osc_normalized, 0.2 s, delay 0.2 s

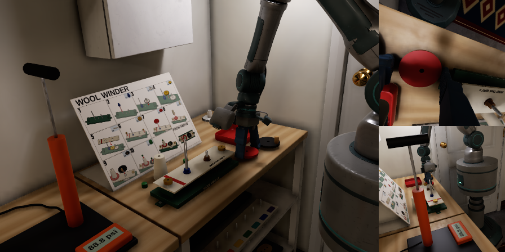R 434 83 22, -1 22 -98, -6 97 22, 90. Base. Camera -129 870 517, 66 -65 -37, -71 -70 -6

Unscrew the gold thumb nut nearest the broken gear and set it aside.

[0.005, 0.005, 0.107, -0.013, 0.008, -0.166, -0.11, 0.000, 0.000, 0.000]
